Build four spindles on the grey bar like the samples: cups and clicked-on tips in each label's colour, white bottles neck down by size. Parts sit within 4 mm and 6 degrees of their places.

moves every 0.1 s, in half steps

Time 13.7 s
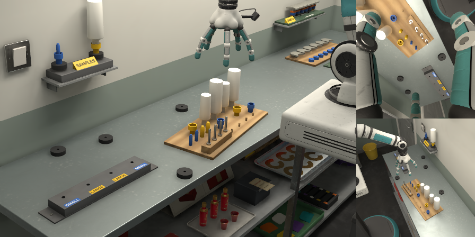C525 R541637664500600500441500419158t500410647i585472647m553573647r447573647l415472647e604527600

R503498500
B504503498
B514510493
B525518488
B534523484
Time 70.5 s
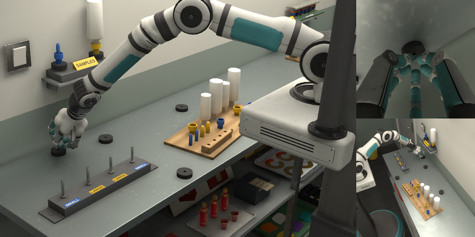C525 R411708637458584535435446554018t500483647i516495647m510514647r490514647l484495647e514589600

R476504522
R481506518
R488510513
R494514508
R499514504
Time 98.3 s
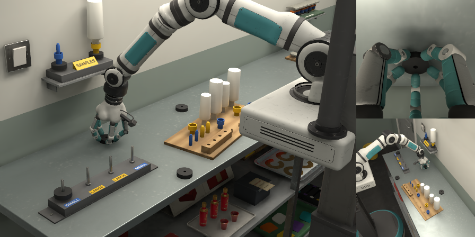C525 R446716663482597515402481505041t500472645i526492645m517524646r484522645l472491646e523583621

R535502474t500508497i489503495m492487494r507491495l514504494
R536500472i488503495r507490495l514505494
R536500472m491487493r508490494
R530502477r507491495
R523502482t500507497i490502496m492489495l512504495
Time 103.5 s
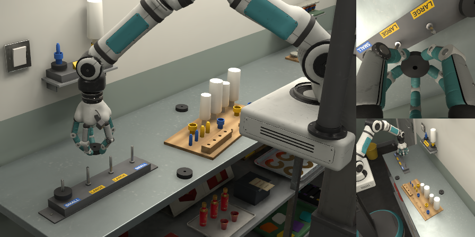C525 R445689594500600501418500557041t500471646i527492646m517523646r484522646l472490646e524563589

R491486436499522502500
R493494437499512502500
R495512451498504499500
R497526470
R501522488
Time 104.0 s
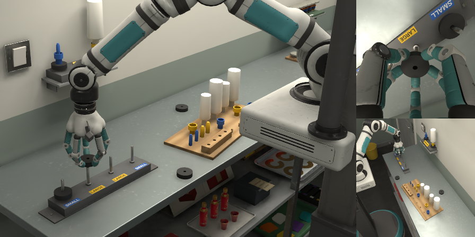C525 R442692581501600500423501564041t500471646i527492646m517523646r484523646l472490646e522566583

R502508497499500502500
hold
Ri473506485r518478484l527513484
hold
hold
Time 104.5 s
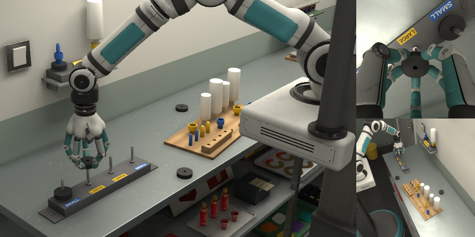C525 R442693581500600499423500564041t500471646i527492646m517523646r484523646l472491646e522566582

R502500501
R502504501m480476482
R502508501
R502510501
R503508500
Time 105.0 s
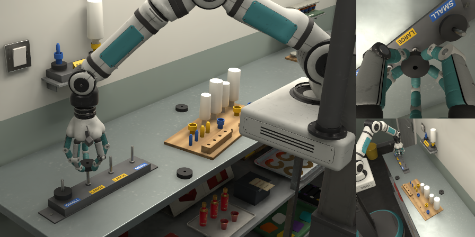C525 R442695581500600499423501564041t500471646i527492646m517523646r484523646l472491646e521568582

R503506500
R503508500
R503508500t500520490m479477482r517477485
R503508500
R504510501
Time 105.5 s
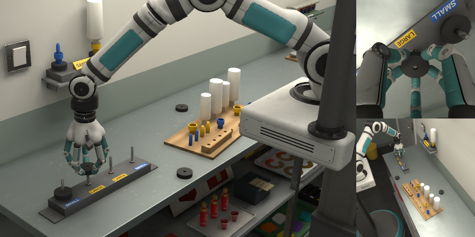C525 R442698581500600499423500564041t500471646i526492646m517523646r484523646l472491646e520569582

R504510501
R502508501
R502506501
R503508500
R503510500
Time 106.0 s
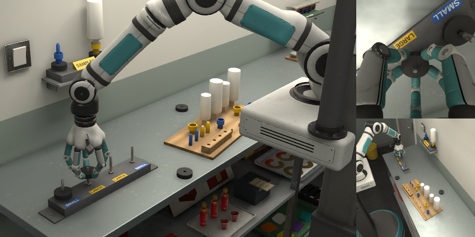C525 R442701581500600499423500564041t500471646i526492646m517523646r484523646l472491646e519571582

R503510500
R504508501
R504508501
R503508500
R503508500i474507486m478477482
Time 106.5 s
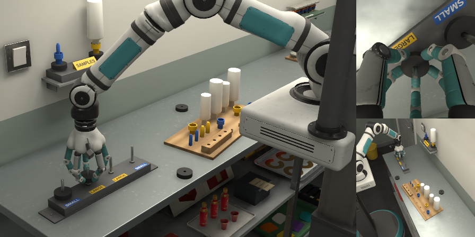C525 R442705581500600499423500564041t500471646i526492646m517523646r484523646l472491646e518573582

R503508500
R502508501
R502508501
R503508500t500516492i479505489m482481486r514481488l522511488
R503506500t500506498i492502497m493492496r506492497l509504497
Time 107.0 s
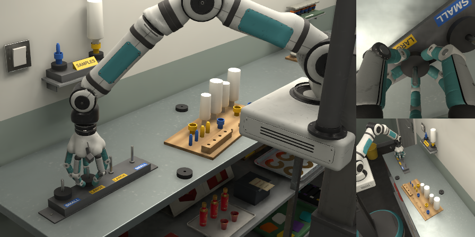C525 R442708581500600499423501564041t500471646i527492646m517523646r483523646l471491646e517575582

R503504500t500499500i500500501m500500501r500500501l500500501
R502502501i501500500m500501500r500501500l499500500
hold
Rt500500499i500500499m500500499r500500499l500500499
Rt500498499i502499499m501502499r499502499l498500499
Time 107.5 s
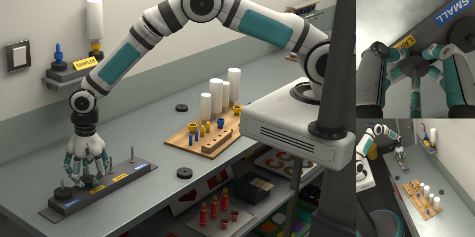C525 R442708581500600499423500564046t500469646i529492646m518525646r482525646l469489646e517576582

Rt500494500i507497500m504506500r496506500l494499500
Rt500492501i508496500m505507500r495507500l493499500
Rt500495501i505497501m503504500r496504500l496499500
Rm501501500l499500500
hold
hold
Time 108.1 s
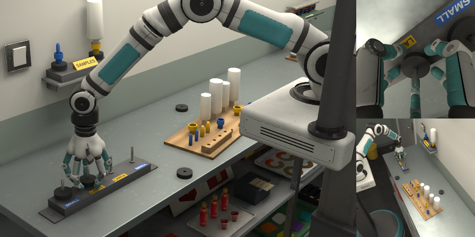C525 R442708581500600499423500564060t500462646i536488646m522530646r478530646l464489646e517576582

R503472500
R504446501
R504428501
R509426502t500498500i503499500m502502500r499502500l498499500
R526440509t500497500m502503500r498503500l497499500
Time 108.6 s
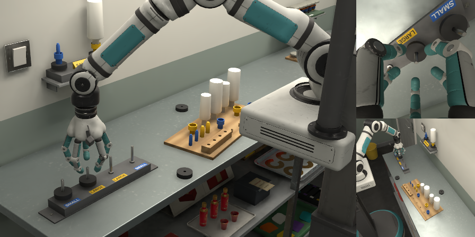C525 R443693581500600499423500564061t500461646i537488646m523531646r477531646l463488646e522567582

R547462521
R571484531
R589500538i501500500
R597510541
R599512542
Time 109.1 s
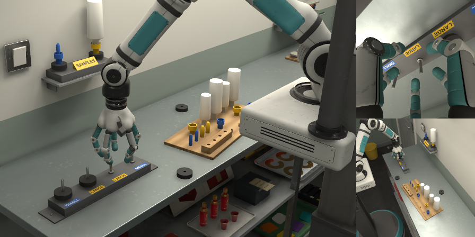C525 R465692591500600499423500564066t500459646i539487647m524533646r476533646l461488646e531553587

R600514540
R599514542
R599512542
R597514541
R597516541
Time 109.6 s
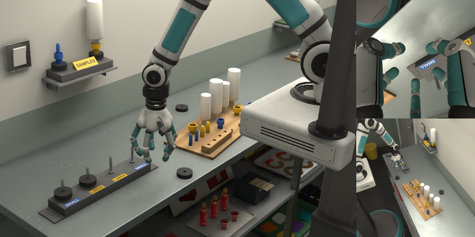C525 R491696602500600499423500564066t500459646i539487647m524533646r476533646l461488646e540545593

R597520541
R592530537
R582542534
R558550523
R530550513
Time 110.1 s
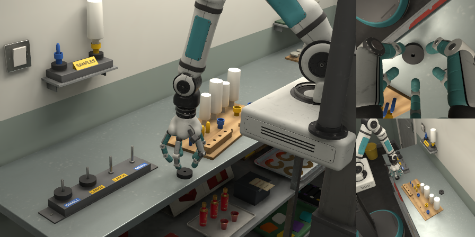C525 R512707611500600499423500564066t500459646i539487647m524533646r476533646l461488646e541546602

R514534505
R506512502
hold
R503498500
hold
hold
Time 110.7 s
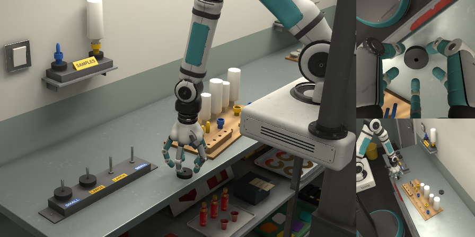C525 R512711611500600500423500564066t500459646i539487647m524533646r476533646l461488646e538550603

R502516501502500501500
R500530500t500501500i499501500m499499500r501500500l501500500
R500528500t500504500i496502500m498496500r503497500l504501500
R502518501
R504508501t500504500i495501500m498496500
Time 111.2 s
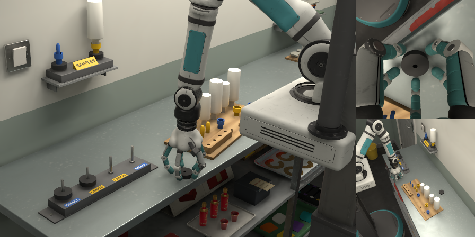C525 R512717611500600500423500564061t500462646i536489647m523531646r478531646l464488646e534554604

Rt500504500i495501500m497497500r502497500l504501500
R503498500t500504500i495501500m497497500r502497500
Rt500504500i495501500m497497500l504501500
Rt500504500i495502500m497496500r502497500l504501500
Rt500504500i495502500r502497500
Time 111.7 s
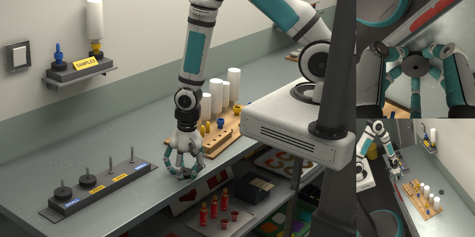C525 R512717611500600500423500564050t500468646i530490647m519526646r480528646l469490646e533555604

Rt500504500i495502500m498496500l504501500
Rt500499500i498501500m501500500r502497500
Ri500500499r502497501l504501501
R503500500t500505498i493502497m496494497r503496498l504502498
Rt500514495i482506492m489484492r509487493l515505493
Rt500521491i472509485m483476486r515479486l525509486
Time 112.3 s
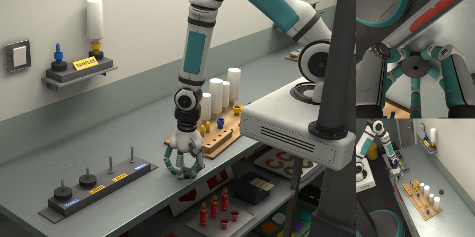C525 R512717611500600500423500564044t500470646i526491646m517525646r483525646l473491646e533555604

R500484500t500522490i470510483m482475484r517477485l527509484
R494460498m484475484r516477485
R475442493i472509483
R447434487
R423438482
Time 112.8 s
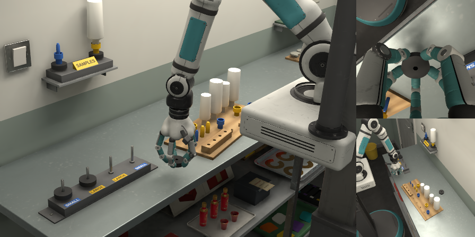C525 R503704609499600500423499564043t500471646i525492646m516524646r483524646l473491646e539547600

R410448480
R406456479
R404460478
R404464478
R404464478
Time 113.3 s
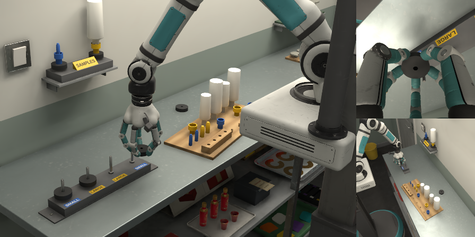C525 R476693603500600500423500564043t500471646i525492646m516524646r483524646l473491646e537548594

R407466477
R413474479
R429492484
R454516491
R479524494
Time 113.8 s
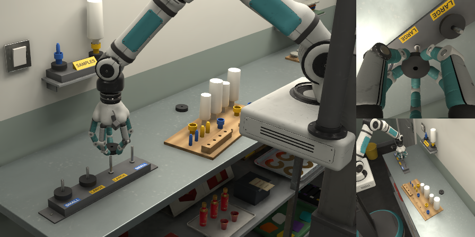C525 R457692598500600500423500564043t500471646i525492646m516524646r483524646l473491646e529556591

R494514498t500521489i472510483m485474484r515477485l526510485
R503502500
R504500501
hold
hold
hold
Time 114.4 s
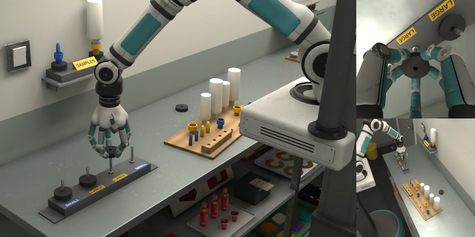C525 R456693598500600500423500564043t500471646i526492646m516524646r483524645l473491646e528558591

R503498500
R504502498
R504506498
R504508498
R503508500
R503508500
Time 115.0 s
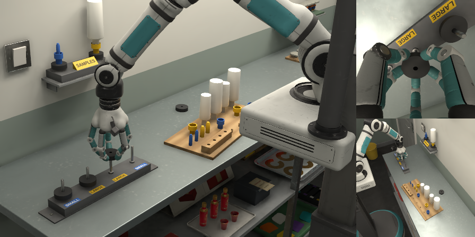C525 R456696598500600500423500564043t500471646i526492646m516524646r483524645l473491646e527559591

R502508501
R503510500
R504510501
R504508501
R502508501i471510482m486474484r514477486l525510485
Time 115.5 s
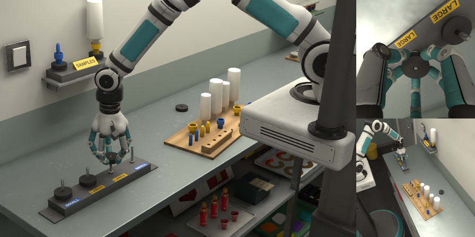C525 R456699598500600500423500564043t500471646i526492646m516524646r483524645l473491646e526561591

R503508500
R503510500
R503510500
R503508500
R503508500
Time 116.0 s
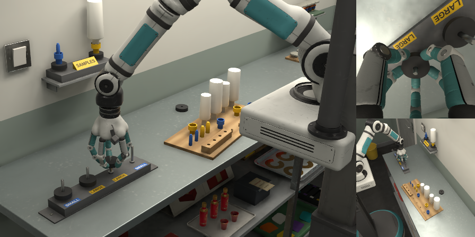C525 R456702598500600500423500564043t500471646i525492646m516524646r483524646l473491646e524563591

R504508501
R503508502
R502508501
R503510500
R503510500
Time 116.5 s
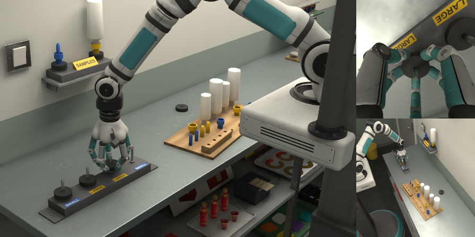C525 R457705598500600500423500564043t500471646i525492646m516524646r483524646l473491646e523565591

R503508500
R502508501
R502508501t499513494i482507491m491483492r509485493l516506493
R503506500t500502499i497501499m498497499r502497499l503501499
R503504500t500499500i501500500m500501500r500501500l499500500
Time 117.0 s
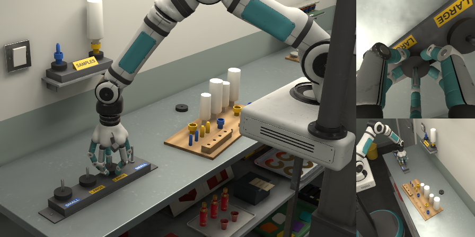C525 R456708598500600500423500564044t500471646i526492646m517525646r482525646l472491646e522567591

hold
Rt500499500m501500500r500500499
Ri500500499m501500500r499500500l499500500
Rt500496500i503499500m503503500r498503500l497499500
Rt500493500i509497500m505505500r496505500l493498500
Rt500494500i509497500r496505500
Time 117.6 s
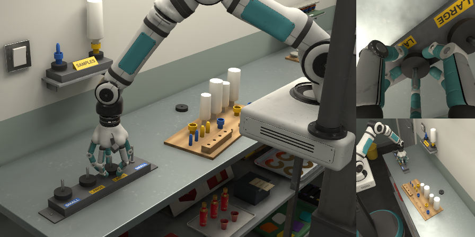C525 R456708598500600500423500564056t500464646i532490646m521529646r479529646l467489646e522567591

Rt500497500i506498500m502502500r498503500l496499500
Ri502499500r499500500
hold
hold
R503472500
R503444500r500500501
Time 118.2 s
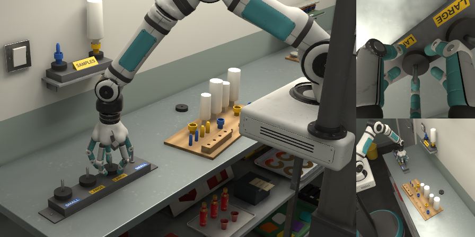C525 R456705598500600500423500564060t500462646i536488646m522531646r478530646l464489646e523566591

R504424501
R507420508
R514430528
R521448551t500498500i502499500m502502500r499502500l498499500
R531470576t500497500i503499500l497499500
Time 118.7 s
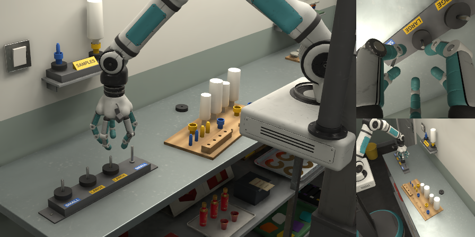C525 R460687606499600500423499564061t500462646i537488646m522531646r477531647l464488646e532554593

R537488593m502502500
R541500599
R541506599
R542508597
R542508597
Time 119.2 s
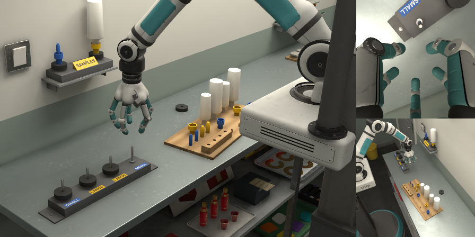C525 R470688633500600500423500564065t500459646i539487646m524533646r476532647l462488646e536552606

R541508599
R539508597
R539510597
R542510597
R541508599
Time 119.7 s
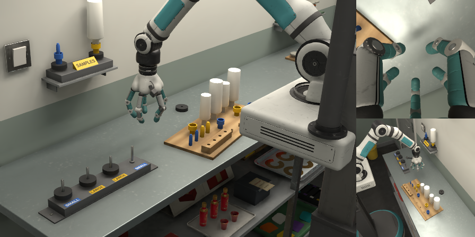C525 R481691660500600500423500564065t500459646i539487646m524533646r476532647l462488646e540555620

R541508599
R539508597
R540508596
R542508597
R542510597
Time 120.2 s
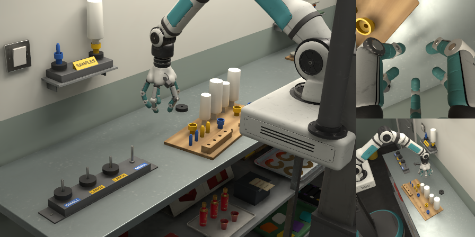C525 R492694688500600500423500564065t500459646i539487646m524533646r476532647l462488646e545561634

R539508597
R539508597
R540508596
R540510596
R539512597
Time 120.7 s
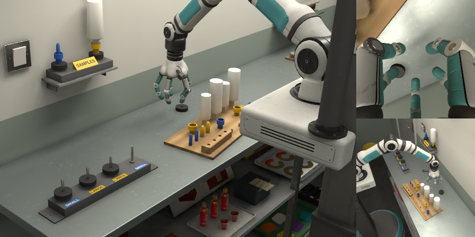C525 R502697715500600500423500564065t500459646i539487646m524533646r476532647l462488646e550572647

R540516596
R537526591
R532538580
R525548554
R514548528
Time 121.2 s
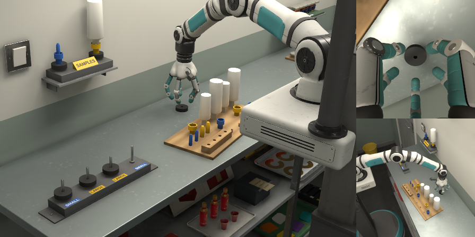C525 R511708736500600499423500564065t500459646i539487646m524533646r476532647l462488646e555592659

R504532511
R502512501
hold
hold
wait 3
R500498497
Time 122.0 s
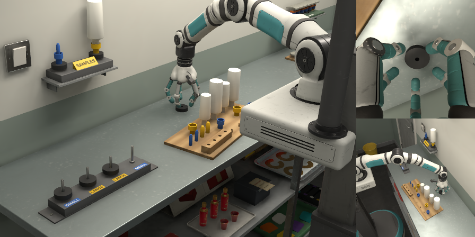C525 R511711737500600500423500564065t500459646i539487646m524533646r476532647l462488646e555596660

hold
hold
hold
R498514496
R496528495t500501500i499501500m499499500r501498500l501500500
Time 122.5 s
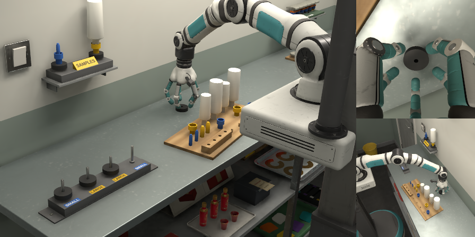C525 R510713736500600500423500564065t500459646i539487646m524533646r476532647l462488646e554598660

R499528494t500505500i496502500m497496500r503496500l504501500
R501518496r503496500
R501508498t500505500i496501500m497496500r503496500l504501500
Rt500505500i496501500m497496500r503496500l504501500
Rt500504500i496501500m497496500r503496499l504501500
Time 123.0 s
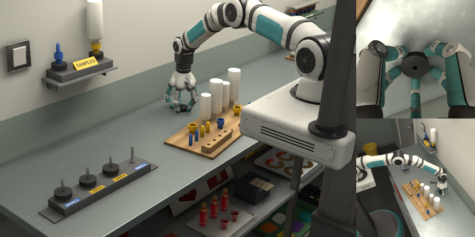C525 R510717736500600500423500564051t500467646i534489646m520528647r480527647l467489646e554601660

Rt500504500i496501500m497496500r503495499l504501500
Rt500505500i496501500m497496500r503496500l504501500
Rt500500501i496501500m497496500r500501500l504501500
Rt500499500i496501500m500500499r500501500l504501500
Ri496501500m500500499l501501500
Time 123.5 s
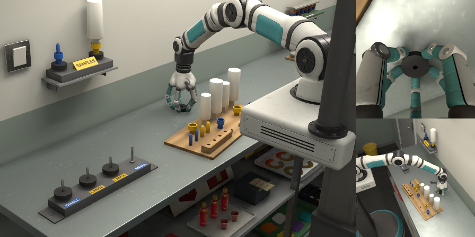C525 R510717736500600500423500564048t500468647i528491646m518525647r482526647l471490647e554601660

Ri496501500l499500500
Rt500506498i495502498m496494498r503495498l505502498
R501494496t500514494i484505492m489485492r510485492l517505492
R499474492t500521491i475508486m483477486r516477486l527509486
R496452482t500522490i473509484m483476484r517476484l529509484
